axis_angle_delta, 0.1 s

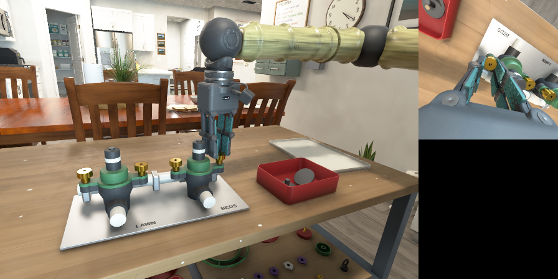R 641 119 919, 0 -1 -100, -2 100 0, 23. Camera 221 424 1105, 79 -53 -31, -55 -83 4

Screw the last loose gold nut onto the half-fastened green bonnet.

position: -0.1 0.0 0.0; rotation: 0.24 0.04 0.97 0.2; gripper: 1.9
